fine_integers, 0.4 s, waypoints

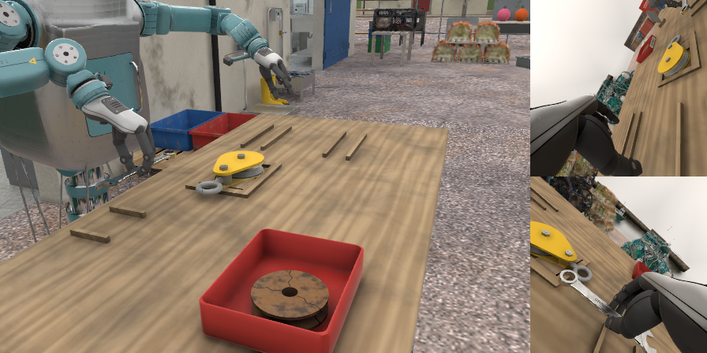R 433 -292 950, 6 3 -100, 100 -5 5, 13, tips 16 33 124, 24 60 126, 7 61 125. L 517 252 992, 42 1 -91, -70 63 -32, 49, tips 16 -3 124, 15 -90 125, 6 -43 74. Base. Camera 970 -929 1243, -37 85 -37, 92 39 -2
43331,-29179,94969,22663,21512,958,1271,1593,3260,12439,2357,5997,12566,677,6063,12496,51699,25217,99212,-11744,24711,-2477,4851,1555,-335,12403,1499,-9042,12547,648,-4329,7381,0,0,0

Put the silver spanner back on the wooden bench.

41776,-37006,92604,22856,21269,844,0,1617,4952,11847,2248,5197,12302,585,5283,12168,51669,25250,99229,-11749,24706,-2463,4887,1590,-302,12406,1515,-9075,12475,648,-4331,7392,-2,1,4
